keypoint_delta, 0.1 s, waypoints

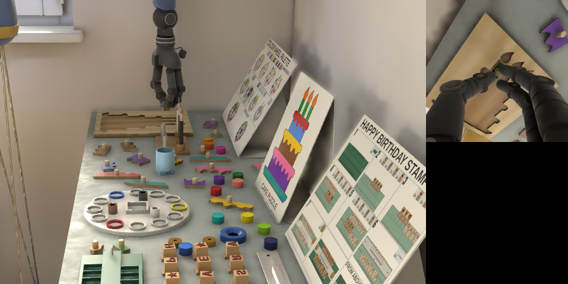R -137 578 2183, 1 100 0, 69 -1 -72, 3, tips 0 -13 176, 15 14 178, -15 10 177. Camera 648, 1 31 95, 100 -2 0

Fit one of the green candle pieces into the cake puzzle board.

R500501500502500496496500503t500501500i500498500m500500500
